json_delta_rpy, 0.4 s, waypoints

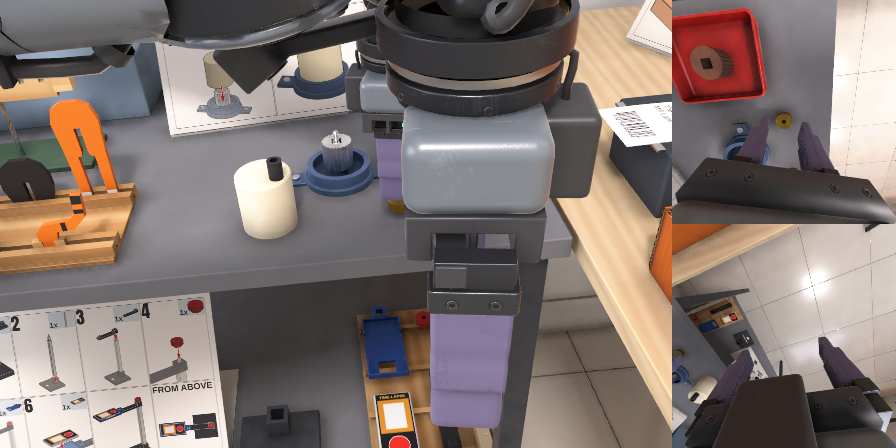R 518 -129 179, 0 0 -100, 0 -100 0, 94. L 472 206 44, 0 0 -100, -13 -99 0, 42. Base. Camera 503 -359 409, -14 79 -60, 99 12 -8

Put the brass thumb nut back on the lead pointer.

{"right": {"position": {"x": 0.0, "y": 0.0, "z": 0.1}}, "left": {"position": {"x": -0.3, "y": -0.4, "z": -28.9}, "rotation": {"roll": 0.0, "pitch": 0.0, "yaw": 0.1}}}
